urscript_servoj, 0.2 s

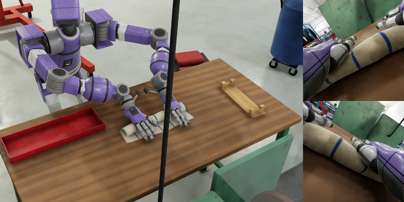R joints 123 3 -106 73 -150 62 -81, 696 92 848, 39 9 -92, 92 -5 39, 31, tips 58 102 75, 27 143 96, 4 153 102, -18 144 99. L joints 121 53 -101 91 33 -34 75, 702 237 851, 38 -12 -92, -93 -1 -38, 31, tips 59 -102 75, 27 -143 97, 5 -153 102, -17 -143 100. Torso joints 306. Base. Camera 1791 -622 2065, -65 44 -62, 54 84 4
servoj([2.1498, 0.0606, -1.8471, 1.2700, -2.6151, 1.0833, -1.4098]) # right
rq_move(173) # right
set_thumb([0.058, 0.102, 0.075]) # right
set_index([0.027, 0.143, 0.096]) # right
set_middle([0.004, 0.153, 0.102]) # right
set_ring([-0.018, 0.144, 0.099]) # right
servoj([2.1203, 0.9219, -1.7713, 1.5812, 0.5780, -0.6001, 1.3146]) # left
rq_move(173) # left
set_thumb([0.059, -0.102, 0.075]) # left
set_index([0.027, -0.143, 0.097]) # left
set_middle([0.005, -0.153, 0.102]) # left
set_ring([-0.017, -0.143, 0.100]) # left
set_torso([0.306])
set_base([0.000, 0.000, 0.0000])

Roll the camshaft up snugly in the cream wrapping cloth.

servoj([2.1295, 0.0501, -1.8571, 1.2198, -2.6239, 1.0511, -1.4146]) # right
rq_move(176) # right
set_thumb([0.054, 0.103, 0.076]) # right
set_ring([-0.018, 0.146, 0.096]) # right
servoj([2.0952, 0.8990, -1.7715, 1.5364, 0.5539, -0.5825, 1.3224]) # left
rq_move(175) # left
set_thumb([0.056, -0.103, 0.076]) # left
set_middle([0.004, -0.153, 0.101]) # left
set_ring([-0.018, -0.146, 0.097]) # left
set_torso([0.305])
set_base([0.000, 0.000, 0.0001])
